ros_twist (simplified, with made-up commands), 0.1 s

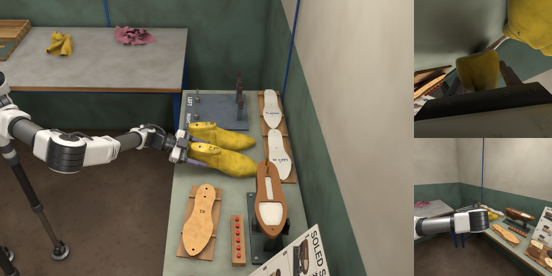R 896 22 69, 93 -8 -36, 22 91 36, 69. Base. Camera 865 -969 1041, 3 74 -67, 100 -4 0

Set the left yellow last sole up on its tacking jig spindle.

twist: {linear: {x: -0.010, y: -0.042, z: 0.042}, angular: {x: 1.15, y: -0.06, z: -0.18}}
gripper: {position: 0.059}
cmd_vel: {linear: {x: 0.000, y: 0.000}, angular: {z: 0.00}}
